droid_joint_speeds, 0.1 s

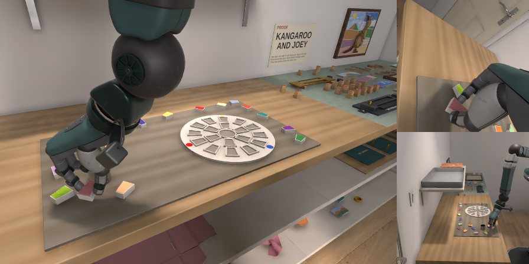R joints -39 70 103 -31 -10, 469 344 54, 10 -5 -99, 68 73 3, 7, tips 15 31 124, 16 63 125, 6 45 67. Torso joints 859. Base. Camera 134 352 318, 74 -46 -48, -51 -86 4

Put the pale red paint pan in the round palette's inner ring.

[0.55, -0.13, 0.34, -0.19, 0.22, 1.00, 0.000, 0.000, 0.000, 0.000, 0.000, 0.000, 0.000, 0.000, 0.000, 0.000, 0.000, 0.000, 0.00]
